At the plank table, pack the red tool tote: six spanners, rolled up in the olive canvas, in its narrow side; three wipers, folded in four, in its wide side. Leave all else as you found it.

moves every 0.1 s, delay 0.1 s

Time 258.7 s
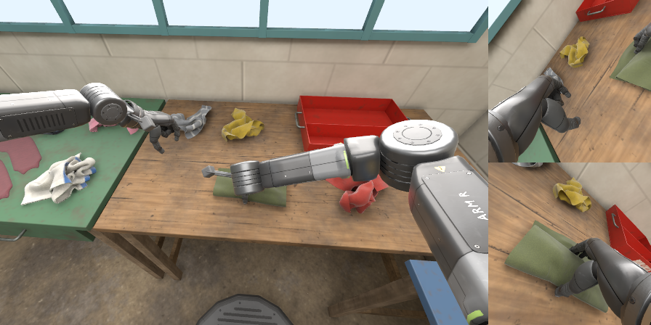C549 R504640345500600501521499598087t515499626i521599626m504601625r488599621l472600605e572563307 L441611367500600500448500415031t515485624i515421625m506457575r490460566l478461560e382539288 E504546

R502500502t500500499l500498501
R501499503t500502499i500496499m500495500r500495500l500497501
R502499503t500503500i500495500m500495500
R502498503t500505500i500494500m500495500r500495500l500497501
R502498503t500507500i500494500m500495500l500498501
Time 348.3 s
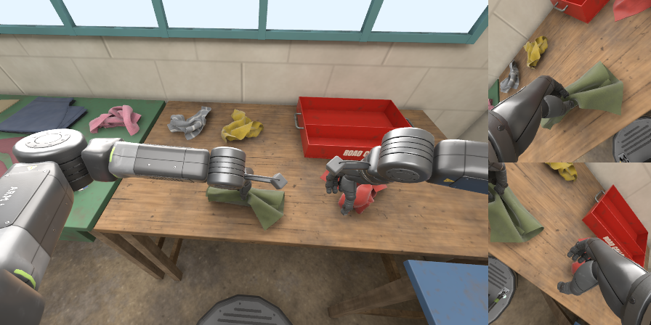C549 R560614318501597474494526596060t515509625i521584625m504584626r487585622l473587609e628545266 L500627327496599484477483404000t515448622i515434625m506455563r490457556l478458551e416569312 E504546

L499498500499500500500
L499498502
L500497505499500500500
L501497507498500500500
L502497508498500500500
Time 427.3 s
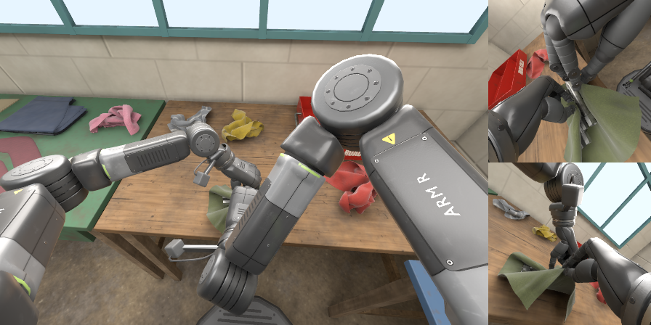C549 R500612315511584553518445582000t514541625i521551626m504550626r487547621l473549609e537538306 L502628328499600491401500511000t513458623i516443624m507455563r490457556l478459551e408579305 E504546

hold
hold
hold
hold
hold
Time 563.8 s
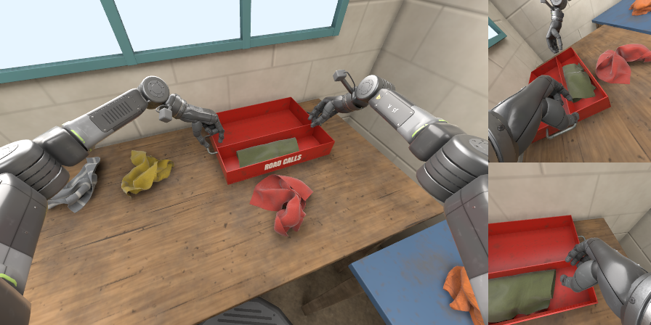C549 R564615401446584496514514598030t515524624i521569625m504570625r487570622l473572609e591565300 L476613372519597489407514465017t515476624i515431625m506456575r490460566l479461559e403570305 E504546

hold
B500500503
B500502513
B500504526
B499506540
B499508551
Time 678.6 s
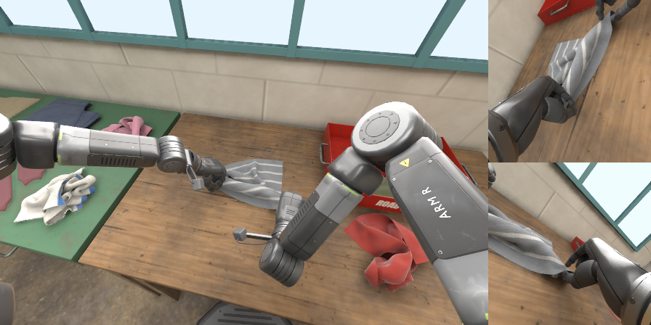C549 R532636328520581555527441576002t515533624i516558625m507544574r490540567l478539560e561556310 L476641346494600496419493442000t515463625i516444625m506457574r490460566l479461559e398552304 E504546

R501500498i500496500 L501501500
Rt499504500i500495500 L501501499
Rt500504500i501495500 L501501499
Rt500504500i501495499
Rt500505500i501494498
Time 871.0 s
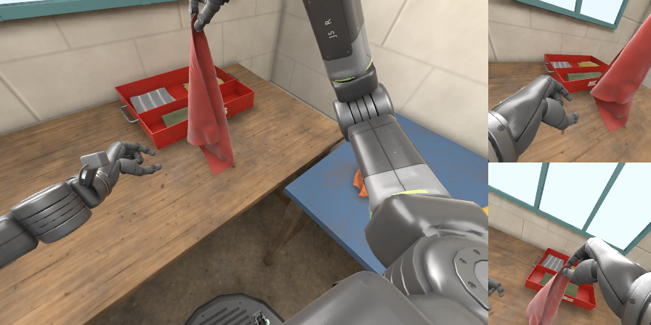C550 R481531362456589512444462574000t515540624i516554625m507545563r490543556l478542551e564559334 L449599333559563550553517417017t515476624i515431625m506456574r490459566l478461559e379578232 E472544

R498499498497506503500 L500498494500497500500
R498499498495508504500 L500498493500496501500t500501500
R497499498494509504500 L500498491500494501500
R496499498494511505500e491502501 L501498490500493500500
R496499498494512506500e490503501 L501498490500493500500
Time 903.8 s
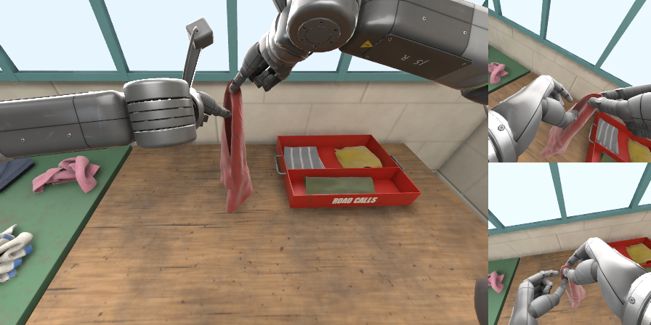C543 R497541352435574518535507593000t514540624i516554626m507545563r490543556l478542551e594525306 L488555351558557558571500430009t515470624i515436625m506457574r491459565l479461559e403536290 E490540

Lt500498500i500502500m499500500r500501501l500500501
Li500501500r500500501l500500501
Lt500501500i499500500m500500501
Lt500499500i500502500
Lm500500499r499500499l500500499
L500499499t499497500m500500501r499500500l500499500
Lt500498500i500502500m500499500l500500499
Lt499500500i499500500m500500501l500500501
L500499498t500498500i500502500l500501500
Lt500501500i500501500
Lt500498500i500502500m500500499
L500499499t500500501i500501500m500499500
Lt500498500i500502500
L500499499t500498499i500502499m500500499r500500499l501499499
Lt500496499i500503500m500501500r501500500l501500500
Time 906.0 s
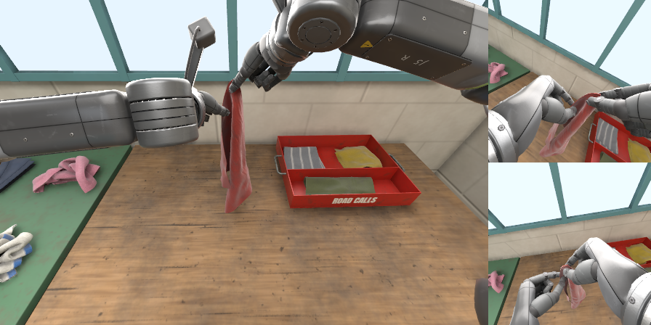C543 R497541352435574518535507593000t514540624i516554626m507545563r490543556l478542551e594525306 L489555351558557558571500430000t515462624i516444625m506457572r490460564l479461558e403536290 E490540

Lt500499500
hold
Lt500499500i500501499
Lt500499500
hold
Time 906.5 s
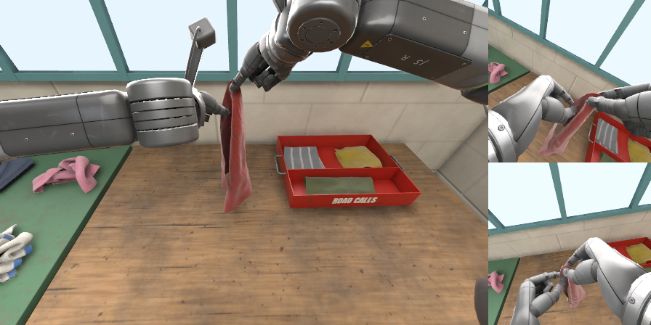C543 R497541352435574518535507593000t514540624i516554626m507545563r490543556l478542551e594525306 L489555351558557558571500430000t515461624i516445625m506457571r490460563l478461557e403536290 E490540

Li500501500
hold
hold
hold
hold
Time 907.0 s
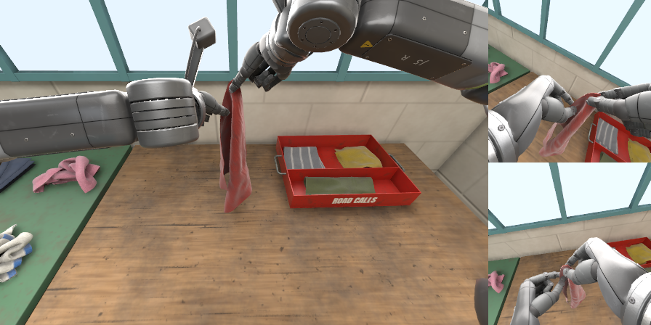C543 R497541352435574518535507593000t514540624i516554626m507545563r490543556l478542551e594525306 L489555351558557558571500430000t515461624i516445625m506457571r490460563l478461557e403536290 E490540

hold
hold
hold
R500499499501499500500 L499500498500501500500
R500499499501497500500 L498502498500503500500
R500499499501495500500 L495504498500505500500
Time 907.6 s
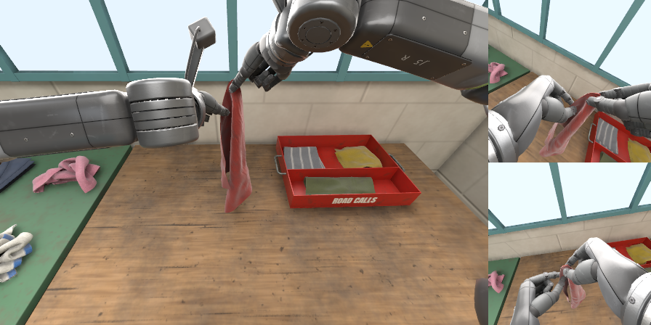C543 R497541352435574518535507594000t514540624i516554626m507545563r490543556l478542551e594525305 L489555351558557558571500429000t515461624i516445625m506457571r490460563l478461557e403536290 E490540

R500498499501494500500 L494506497500508500500
R500498499501492500500e507502497 L493507497500509500500
R501498500501492499500 L493508497500510500500
R501498500501492500500 L493507497500510500500
R501499500500492500500 L492509497500510500500
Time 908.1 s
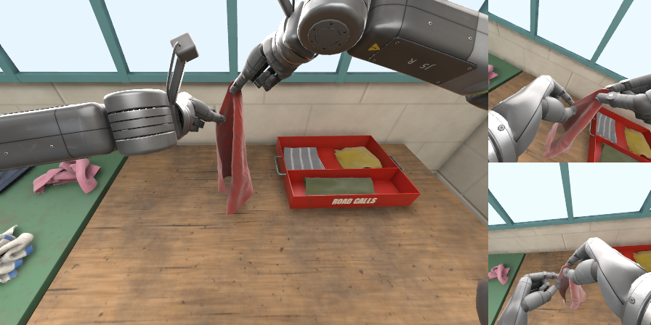C543 R497542352434574512523505597000t514540624i516554626m507545563r490543556l478542551e597528305 L486559350565557550560500420000t515461624i516445625m506457571r490460563l478461557e395541286 E490540

R501498500500492500500 L492508498500509500500
R500498500501492500500 L492508498500508500500
R500498499501493500500 L492508498500508500500
R500499499501494500500 L492508498500508500500
R500498500501494500500 L492508498500507500500
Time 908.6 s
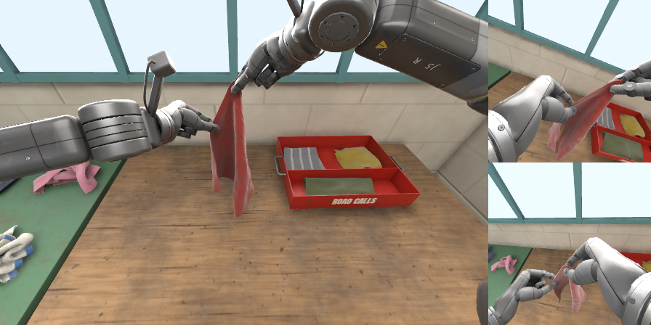C543 R497542352433574503509505599000t514540624i516554626m507545563r490543556l478542551e599531304 L483564349572558538547500412000t516461624i516445625m506457571r490460563l478461557e387546280 E490540

R500498500500493500500 L492508499500507500500
R500498499500493500500 L492508499500508500500e489502488
R500499499500494500500 L492508499500508500500
R500499500501494500500 L492507498500507500500
R500499500501494500500 L493507498500506500500
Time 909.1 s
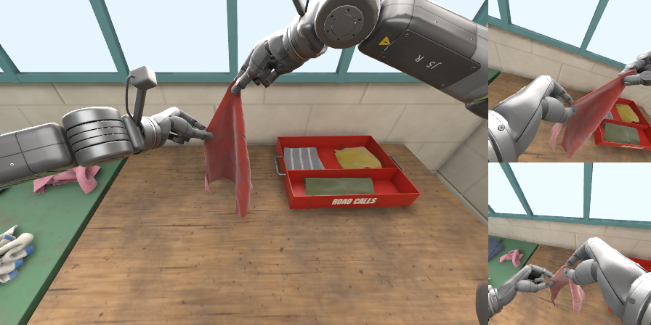C543 R497542352433574495498504600000t514540624i516554626m507545563r490543556l478542551e600533304 L479569349577558528534500406000t516461624i516445625m506457571r490460563l478461557e382549275 E490540

R500499499500495500500 L494505499500505500500
R501499499500497500500 L496503499500503500500
L498501499
L500500499500501500500
hold
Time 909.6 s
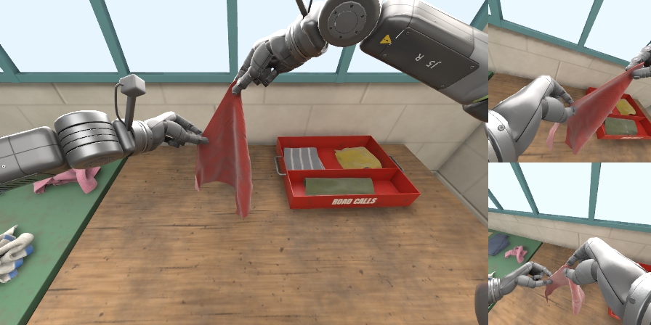C543 R497542352434574491491503600000t514540624i516554626m507545563r490543556l478542551e601534305 L477571349579558522527500404000t516461624i516445625m506457571r490460563l478461557e379550272 E490540

hold
hold
hold
hold
L501499499
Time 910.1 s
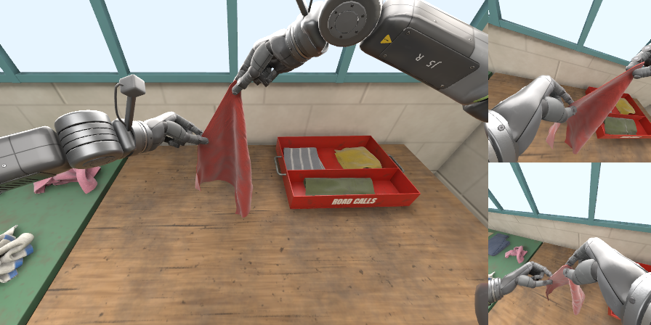C543 R497542352434574491491503600000t514540624i516554626m507545563r490543556l478542551e601534305 L477571349579558521526500404000t516461624i516445625m506457571r490460563l478461557e379550272 E490540

hold
hold
hold
hold
hold
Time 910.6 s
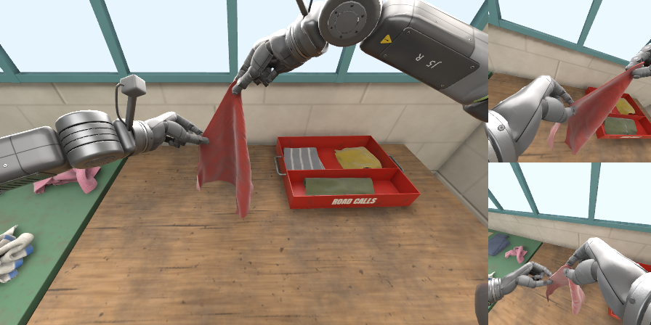C543 R497542352434574491491503600000t514540624i516554626m507545563r490543556l478542551e601534305 L477572349579558522526500404000t516461624i516445625m506457571r490460563l478461557e379550272 E490540

hold
hold
hold
hold
hold
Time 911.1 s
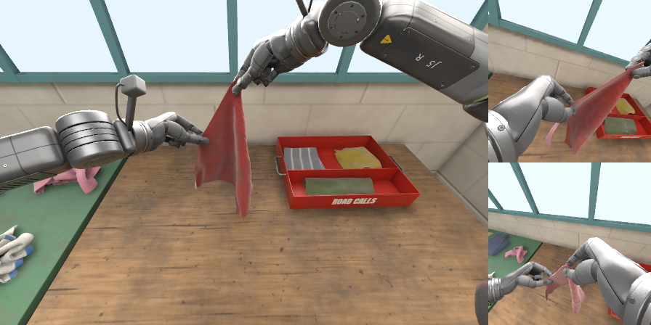C543 R497542352434574491491503600000t514540624i516554626m507545563r490543556l478542551e601534305 L477572349579558521526500404000t516461624i516445625m506457571r490460563l478461557e379550272 E490540

hold
hold
hold
hold
L502500499501500499500t500498499i500502499
L504501499501500498500t500497499m500500499r500500499
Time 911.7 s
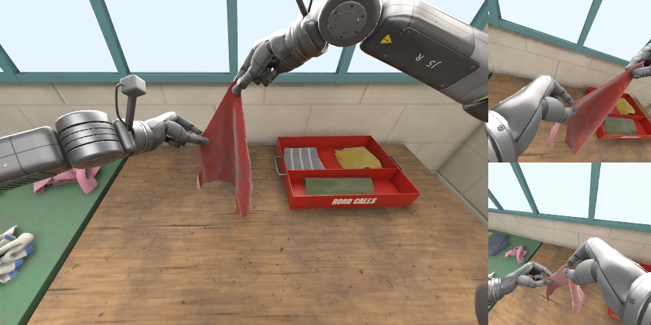C543 R497542352434574491491503600000t514540624i516554626m507545563r490543556l478542551e601534305 L477572349579558522526500404000t516461624i516445625m506457571r490460563l478461557e379550272 E490540

L507503499501500496500l501499499
L509504500501500495500m500500498
L510505501501500495500r500499499
L510506501502500495500
L510507501502500495500
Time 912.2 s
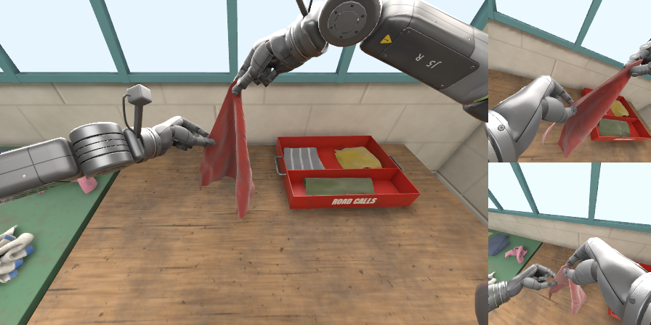C543 R497542352434574491491504600000t514540624i516554626m507545563r490543556l478542551e601534305 L481574349583551523526500404000t516460624i516445625m506456569r490459562l479460556e380555274 E490540

L508508500501500495500
L505509500501499496500
L504511499501499497500
L503512499501500497500e501512500
L503512499501500497500
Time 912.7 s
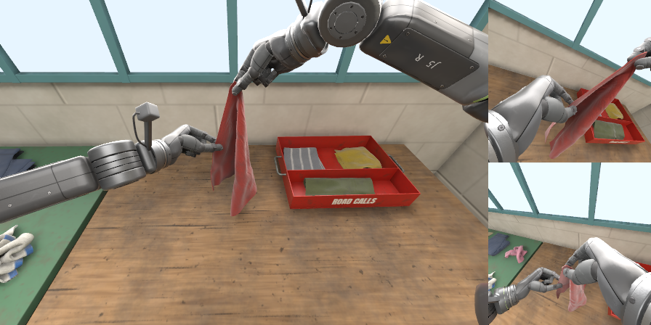C543 R497542352434575491491504600000t514540624i516554626m507545563r490543556l478542551e601534305 L485578350586544524527500404000t516461624i516445625m506456569r490459562l479460556e382563275 E490540

L502513499501500498500
L502513499500500498500
L501511499
L499511499
L498513499
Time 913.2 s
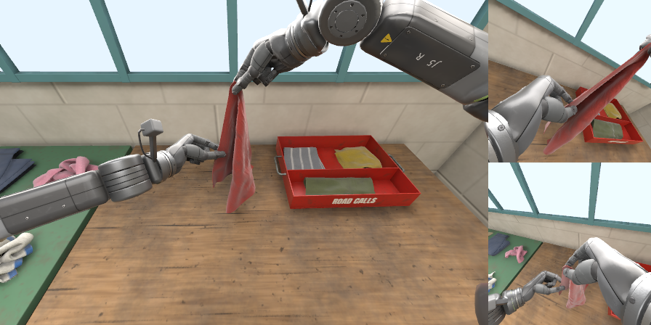C543 R497542352434574491491504600000t514540624i516554626m507545563r490543556l478542551e601534305 L486584350588541524527500404000t517461624i516445625m506456569r490459562l479460556e383569274 E490540

L497512499501500500500
L498512499
L497513499
L498512499
L498511499
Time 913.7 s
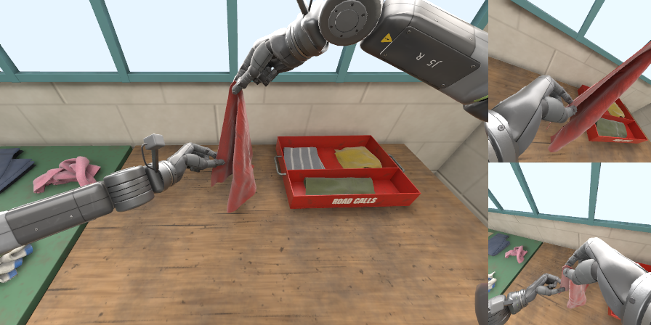C543 R497541352434574491491503600000t514540624i516554626m507545563r490543556l478542551e601534305 L485591350588541524527500404000t516460624i516445625m506456569r490459562l479460556e383574273 E490540

L498511498e500504498
L498510498
L499507499
L499505499
hold
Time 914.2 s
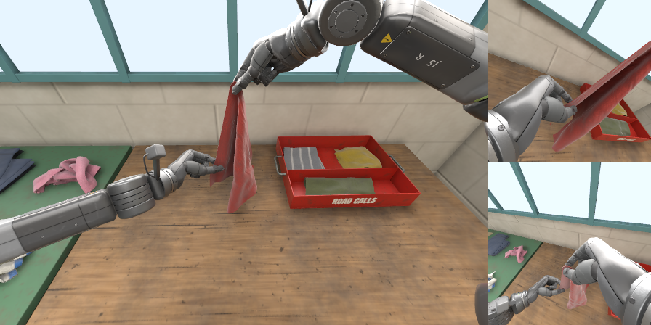C543 R497542352434574491491504600000t514540624i516554626m507545563r490543556l478542551e601534305 L484596350588541524527500404000t516460624i516445625m506456569r490459562l479460556e383577271 E490540

hold
L500500499
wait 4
L500499499
Lt499498500
Lt499499500
L500498499i500501500m500500501
hold
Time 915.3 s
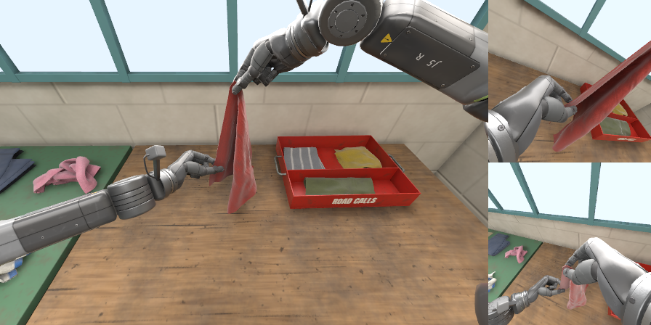C543 R497542352434574491491503600000t514540624i516554626m507545563r490543556l478542551e601534305 L484596350588541524527500404000t516461624i516445625m506456569r490459562l479460556e383577271 E490540

Lr500500501
hold
Ll500501501
hold
L499499499m500500501
R500500499500500501500 L497499499499500501500
R501502499 L493499498499501503500
R502503499501499502500 L488499498499501504500
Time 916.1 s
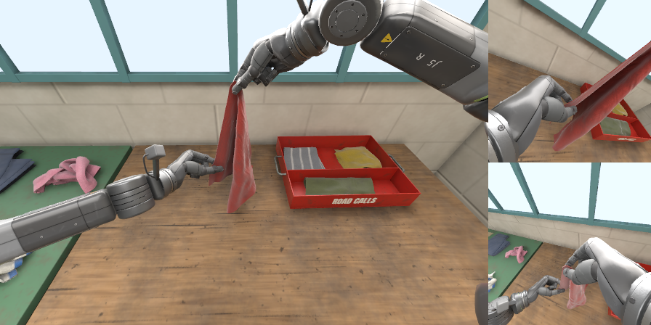C543 R497542352433574491491503600000t514540624i516554626m507545563r490543556l478542551e601534305 L483596350588541524527500404000t516461624i516445625m506456571r490459563l479461557e382576271 E490540

R502504500502499502500 L484500497499502505500
R503506500502499503500 L482499497498502506500
R503507500501499503500 L480499497498502507500
R503508501501499504500 L480499497498502508500
R503507501501499504500 L480498497498501508500
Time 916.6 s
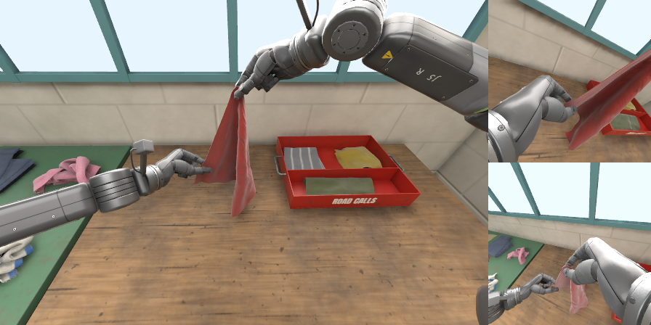C543 R498545353431572492489501599000t514540624i516554625m507545563r490543556l478542551e604538303 L475597349584550521524500403000t516461624i516445625m506456571r490459563l479461557e378567268 E490540

R503508501500499504500 L480497497498501508500e493475493
R502508500500500504500 L481497497499501508500e494476493
R502509501500500504500 L480497497499501508500
R502508501499499504500 L480497497498501507500
R503508501499499504500 L480497497498501507500
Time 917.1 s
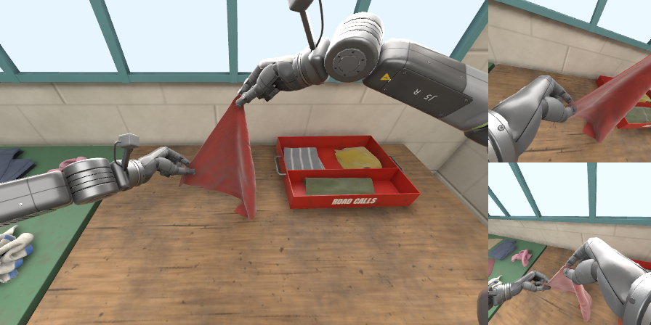C543 R499550354426566491488500599000t514540624i516554625m507545563r490543556l478542551e607543302 L464597348576562518522500402000t516460624i516445625m506456571r490459563l479461557e374556264 E490540

R503507501500500504500 L481496497498500508500
R503508501500500504500 L482494497498500508500
R502508500500499503500 L482492497498501508500
R503509501499499503500 L482490497498501508500e498481493
R502509501499499503500 L483488497498501509500
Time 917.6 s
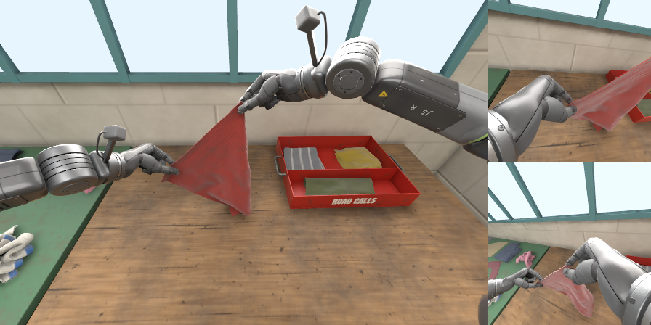C543 R500554355422561490487500599000t514540624i516554625m507545563r490543556l478542551e609547301 L454595347567572514521500402000t516460624i516445625m506456571r490459563l479461557e372548260 E490540

R503509501500500503500 L484488498498501509500
R503510501500500502500 L484489498498501508500
R502508501500499502500 L485487498499501508500
R502508501500499502500 L486485498499500508500
R503508501 L488483498499500508500
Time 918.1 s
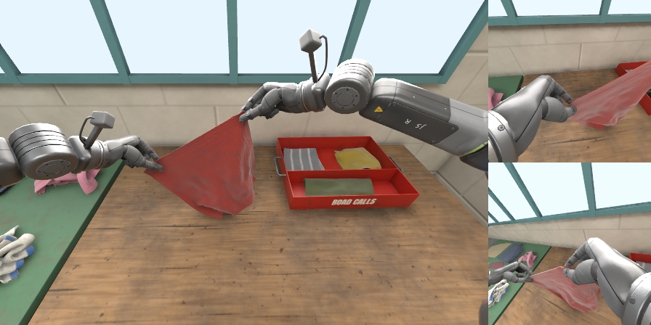C543 R501560356419557488485500599000t514540624i516554625m507545563r490543556l478542551e611551300 L445590346556582511519500402000t516460624i516445625m506456571r490459563l479461557e371541257 E490540

R503507500500500502500 L491482499499501507500
R502507500 L494480500499501506500
R502507501499499501500 L497478500498501506500e505486502
R502506501 L497478500498501506500e506484502
R502507501500499501500e503503498 L497478500499501506500
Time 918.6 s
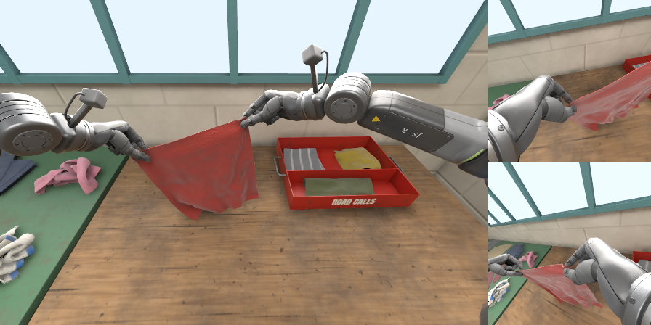C543 R502564357417555487485500599000t514540624i516554625m507545563r490543556l478542551e612554299 L440581346546588509518500402000t516460624i516445625m506456571r490459563l479461557e372535256 E490540

R502506500e502500498 L497478499499500506500
R502506500500499501500 L497479499499500506500
R502505500 L497481500499501505500
R502505501500500501500 L498486500500501504500
R502502501 L498490500500500503500
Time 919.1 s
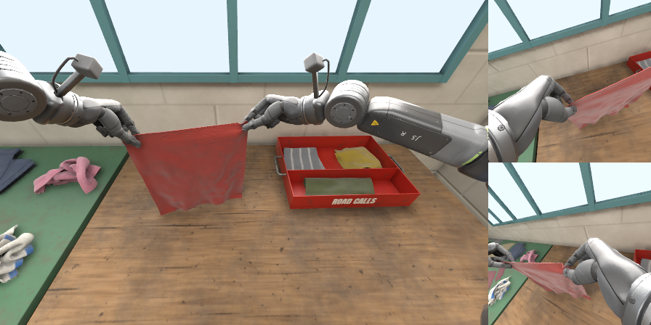C543 R503568357417554486483500599000t514540624i516554625m507545563r490543556l478542551e613555298 L438570346536593506517500402000t516460624i516445625m506456571r490459563l479461557e375528257 E490540

L499494499
L500496498500500501500
R500499498
hold
hold
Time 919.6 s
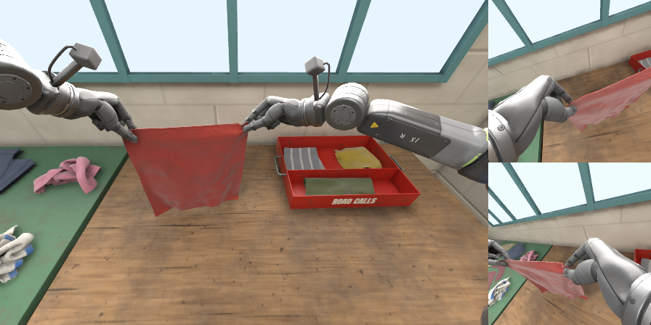C543 R503569358416553486483500599000t514540624i517554625m507545563r490543556l478542551e613556298 L438568346534594506517500402000t516460624i516445625m506456571r490459563l479461557e376527257 E490540

hold
hold
L500499499
hold
hold
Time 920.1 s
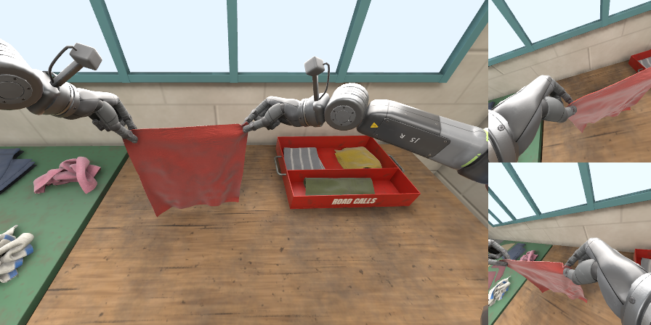C543 R503569358416553486483500599000t514540624i517554625m507545563r490543556l478542551e613556298 L438568346534594506517500401000t516460624i516445625m506456571r490459563l479461557e376527257 E490540

hold
hold
hold
hold
hold
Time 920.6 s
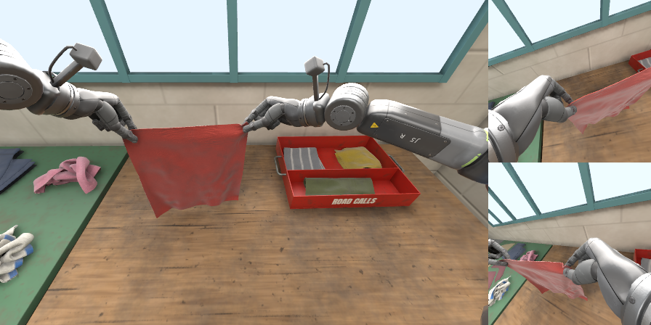C543 R503569358416553486483500599000t514540624i517554625m507545563r490543556l478542551e613556298 L438568346534594506517500401000t516460624i516445625m506456571r490459563l479461557e376527257 E490540

hold
hold
hold
hold
hold
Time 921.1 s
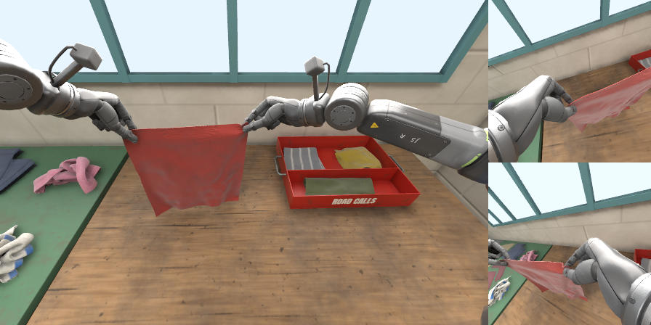C543 R503569358416553486483500599000t514540624i517554625m507545563r490543556l478542551e613556298 L438568346534594506517500401000t516460624i516445625m506456571r490459563l479461557e376527257 E490540

hold
hold
hold
hold
hold
hold
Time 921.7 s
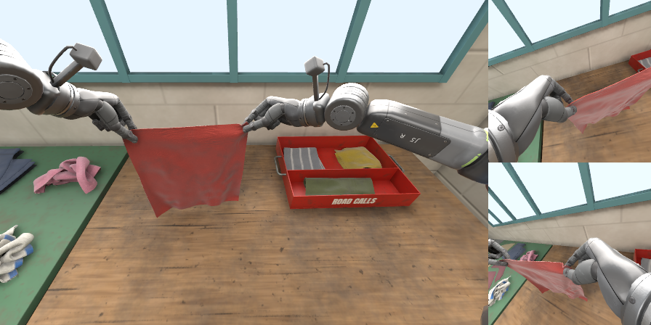C543 R503569358416553486483500599000t514540624i517554625m507545563r490543556l478542551e613556298 L438568346534594506517500401000t516460624i516445625m506456571r490459563l479461557e376527257 E490540

L498499499
L497499498500500501500
L496500498499500503500
L495500498499500504500
L495499498
L496499498500500502500
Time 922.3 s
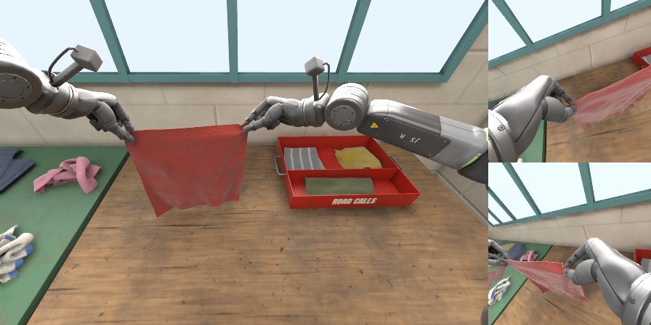C543 R503569358416553486483500599000t514540624i517554625m507545563r490543556l478542551e613556298 L436568346530595505517500401000t516461624i516445625m506456571r490459563l479461557e376526257 E490540

hold
hold
hold
R500498499500500499500t503517494i503484493
R499498499500500497500t502513495i502487495
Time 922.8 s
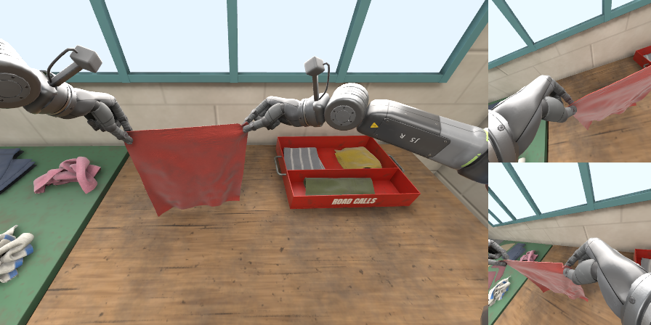C543 R503569358416553486483500599000t514540624i517554625m507545563r490543556l478542551e613556298 L435568346529596505517500401000t516461624i516445625m506456571r490459563l479461557e376526257 E490540

R498497498501500495500t502510496i501490496
R497496498502500494500t501508497i500491497
R497496498501500494500t502507498i501493498
R498497499501500495500i501494498m500500501r500499501
R499498499t501506498i500495498m500500502r500499502l501499501
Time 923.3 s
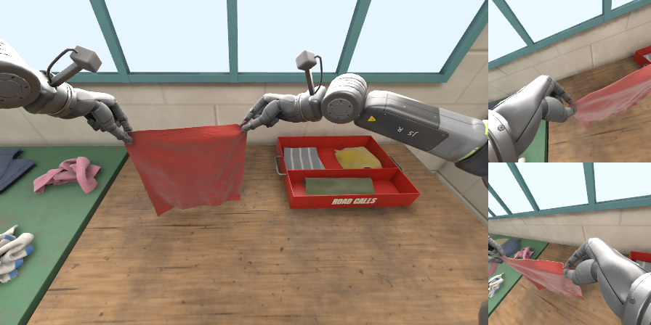C543 R502568358422561487483500599000t514539624i517554626m507545563r490543556l478542551e611553299 L435568346529596505517500401000t516461624i516445625m506456571r490459563l479461557e376526257 E490540

Rm500500503r500499502l501499502
Rt501505499i500495499m500499503r500500502
Ri501496499r500500502l500500502
Rm500500502
Ri501495498m500500502r500499502 L500499500t499498499i500503499
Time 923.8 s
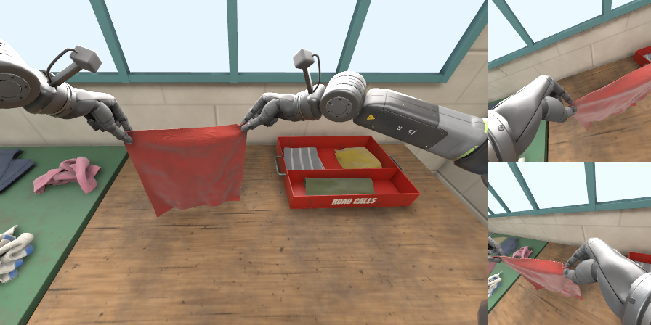C543 R502568358422562487483500599000t514539625i516554626m507544566r490542559l478541554e611553300 L435568346529596505517500401000t516461624i516445625m506456571r490459563l479461557e376526257 E490540

R500499501500500498500l501499501 L500499501t500497499m500500499r500500499l500499499
R499498503501500496500 L500500503
R498498505501500494500 L500500505
R498498506501500492500m500500501 L500500507500500501500m500500499
R498498508502500489500 L500500508
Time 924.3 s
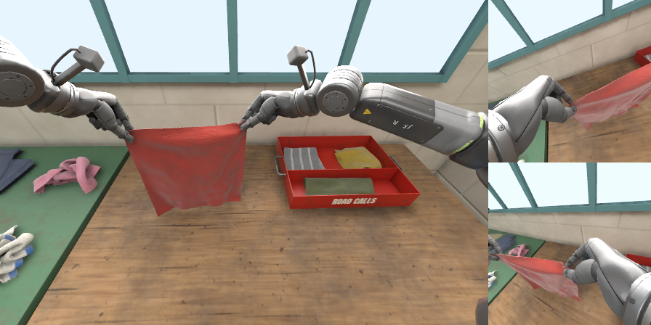C543 R502568360427567487483500599000t514540625i516555626m507544568r490541561l479540555e609551301 L435569348529596505517500401000t516461624i516445625m506456570r490459562l479460556e376526258 E490540

R498497509503500488500i501495499 L499501509
R498497510502500488500r500500501 L499501510
R498498510502500489500l500500501 L499501510500500501500
R497498509502500489500 L500500510
R498498510503500488500 L500500510
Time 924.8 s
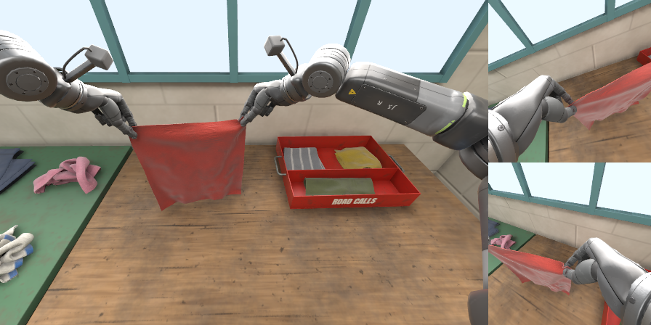C543 R501568365442581490483500599000t514539625i517554626m507544569r490541561l478540555e602546306 L434570353527596505517500401000t516461624i516445625m506456570r490459562l479460556e379526262 E490540

R498498510503500488500 L500500510500500501500e506498508
R498498509502500488500 L499501510e506497507
R497498509502500489500 L500501510
R497498509503500490500 L499500509
R498499508502500490500 L500500508500500501500
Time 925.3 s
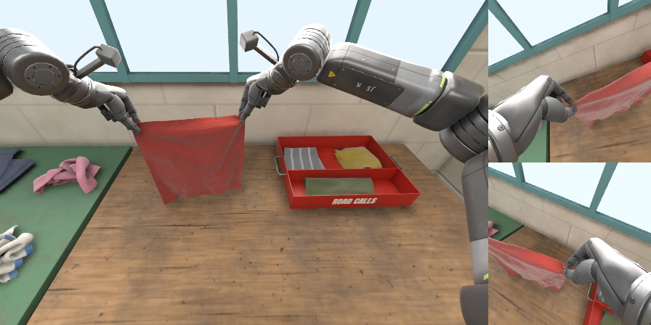C543 R500568371460591493483500599000t514539625i517554626m507544569r490541562l478540556e593540311 L434571359526596504517500401000t516461624i516445625m506456570r490459562l479460556e382526266 E490540

R499498505502501492500 L500500506
R500498503501500495500 L500499504
R500499501501500497500
hold
hold
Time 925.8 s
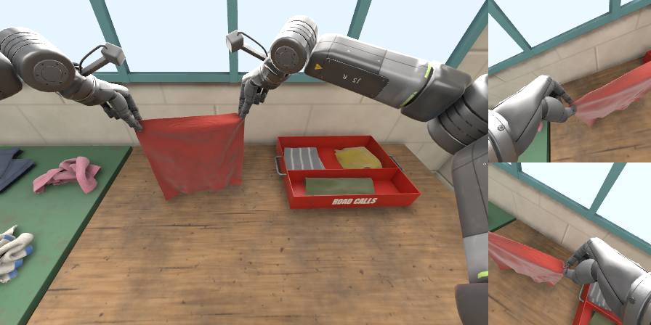C543 R500568373470595495483500599000t514539625i517554626m507544569r490541562l478540556e588537313 L434571362526597504517500401000t516461624i516445625m506456570r490459562l479460556e383526268 E490540

hold
hold
hold
hold
hold
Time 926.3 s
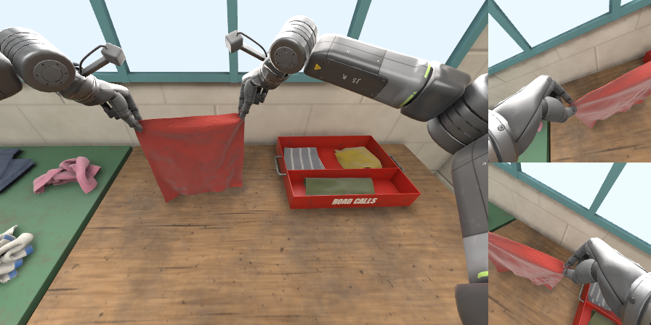C543 R500568373470595495483500599000t514539625i517554626m507544569r490541562l478540556e587537313 L434571362525597504517500401000t516461624i516445625m506456570r490459562l479460556e383526268 E490540

hold
hold
hold
hold
hold
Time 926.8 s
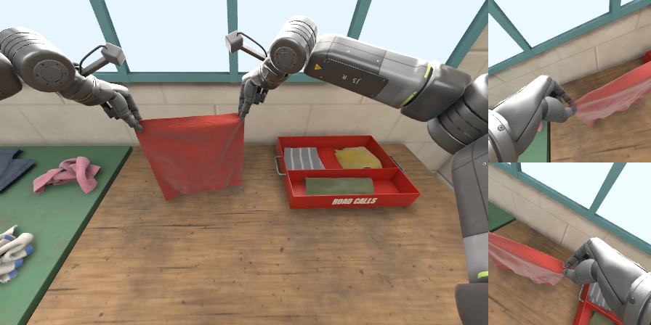C543 R500568373470595495483500599000t514539625i517554626m507544569r490541562l478540556e588537313 L434571362526597504517500401000t516461624i516445625m506456570r490459562l479460556e383526268 E490540

hold
hold
hold
hold
hold
